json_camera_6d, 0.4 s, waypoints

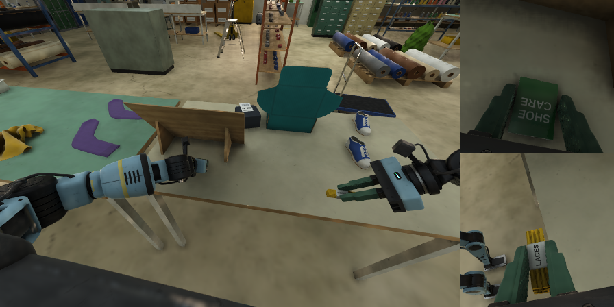R 293 100 428, -72 35 59, 23 -69 69, 19. L -129 38 712, 14 -2 99, 98 14 -14, 48. Base. Camera 545, 0 -71 -71
{"right": {"position": [0.293, 0.100, 0.428], "rotation": [-0.651, -0.633, -0.419, 0.226, -0.689, 0.689], "gripper": 0.019}, "left": {"position": [-0.129, 0.038, 0.712], "rotation": [0.133, -0.990, -0.042, 0.981, 0.137, -0.137], "gripper": 0.048}, "base": [0.000, 0.000, 0.000]}

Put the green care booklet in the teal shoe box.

{"right": {"position": [0.294, 0.100, 0.429], "rotation": [-0.651, -0.633, -0.419, 0.226, -0.688, 0.689], "gripper": 0.000}, "left": {"position": [-0.126, 0.040, 0.715], "rotation": [0.126, -0.991, -0.045, 0.981, 0.131, -0.146], "gripper": 0.034}, "base": [0.000, 0.000, -0.001]}
